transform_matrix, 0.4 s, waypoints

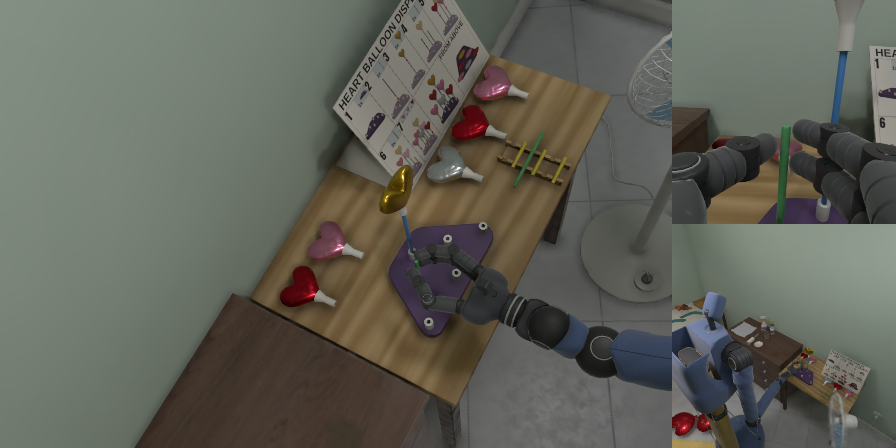R 783 -203 159, 100 3 -7, 3 -100 0, 11, tips 0 -18 176, 15 17 178, -15 16 178. Base. Camera 434 237 1526, 35 -29 -89, -83 -54 -16
matrix: 0.067 0.027 0.997 0.783 -0.002 -1.000 0.027 -0.203 0.998 -0.004 -0.067 0.159; gripper: 0.011; thumb: 0.000 -0.018 0.176; index: 0.015 0.017 0.178; middle: -0.015 0.016 0.178
base: 0.000 0.000 0.000

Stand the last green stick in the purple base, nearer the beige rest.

matrix: 0.159 0.094 0.983 0.733 0.142 -0.987 0.071 -0.199 0.977 0.128 -0.171 0.173; gripper: 0.013; middle: -0.015 0.017 0.178
